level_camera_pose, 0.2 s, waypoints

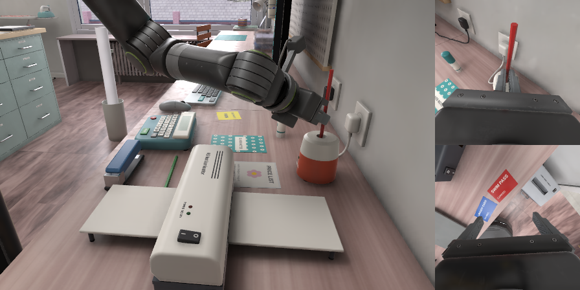R -355 244 -105, 0 100 0, -77 0 -63, 110. L 208 218 573, 74 50 45, 52 0 -85, 6. Camera 1094, 0 44 90, 100 0 0
R411561224500600500423500437110 L552555393574550545552500415006

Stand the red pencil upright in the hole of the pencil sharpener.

L552556393574550545552500415000
